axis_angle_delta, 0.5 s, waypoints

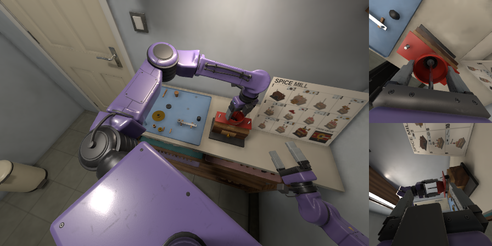R 490 -147 179, 67 74 0, 0 0 -100, 94. L 548 77 157, 0 0 -100, 80 -60 0, 79. Base. Head 40 58. Camera 103 44 662, 41 34 -85, 64 -77 0

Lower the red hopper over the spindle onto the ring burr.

right position: 0.0 0.0 0.0
left position: 0.0 0.1 0.0; rotation: 0.66 -0.75 0.00 0.5; gripper: 9.4
base: 0.0 0.0 0.0
